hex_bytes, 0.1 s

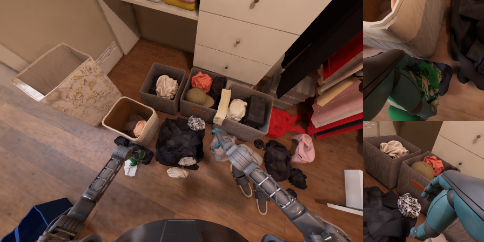R 178 695 154, -26 96 7, 2 -7 100, 64, tips 15 7 124, 21 86 125, 4 87 125, -13 87 122. L -312 923 80, 18 87 -47, 30 -50 -81, 68, tips 15 -9 125, 21 -96 126, 4 -86 127, -12 -90 122. Base. Head 0 69. Camera 1150, 0 93 36, 100 0 0

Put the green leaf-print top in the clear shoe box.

8008008008008008005408008008008008008008008008008008008007EE85C73D7FA74193B744800800800800800800800800800800800800800800800800800
